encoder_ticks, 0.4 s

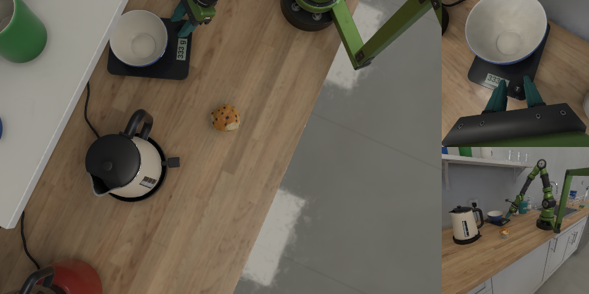R joints 54 19 45 142 34 -9 133, 365 -42 56, 53 3 -84, 6 -100 0, 36. Camera 429 404 1081, -5 -10 -99, -93 36 1
2657,2261,2562,3664,2432,1940,3564,36

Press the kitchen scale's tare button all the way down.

2651,2290,2557,3666,2434,1908,3567,0
